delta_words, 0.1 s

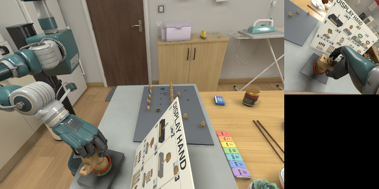R -186 380 281, 1 100 0, 95 -1 -32, 44, tips 15 17 124, 24 76 126, 6 76 125, -10 41 64, -22 39 59. Base. Camera 513, -5 55 83, 100 9 0

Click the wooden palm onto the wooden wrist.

R up 3 close 2t500502500i500498500m500498500r500500501l500500500 B500500500
